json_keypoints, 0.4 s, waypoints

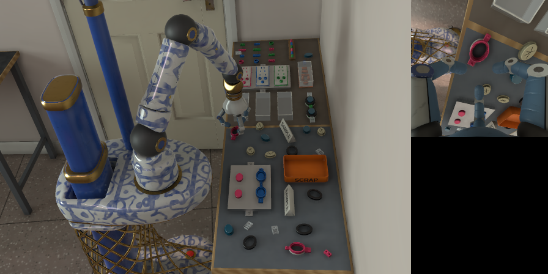R 298 331 811, 0 -1 -100, 99 -14 0, 47, tips 0 -31 132, 27 16 133, -28 15 133. Base. Camera 447 -1066 2035, -14 73 -67, 99 10 -11
{"arm": {"points": [298.1, 332.4, 931.4, 264.7, 335.9, 811.5, 330.8, 326.4, 811.4], "thumb": [0.0, -30.9, 132.1], "index": [27.4, 15.8, 132.7], "middle": [-27.6, 15.4, 133.0]}, "base": [0.0, 0.0, 0.000]}

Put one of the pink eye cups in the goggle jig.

{"arm": {"points": [293.7, 345.0, 922.0, 260.7, 349.7, 802.0, 326.7, 339.4, 802.0], "thumb": [0.0, -31.3, 132.1], "index": [27.5, 15.8, 132.7], "middle": [-27.8, 15.4, 132.9]}, "base": [0.0, 0.1, 0.000]}
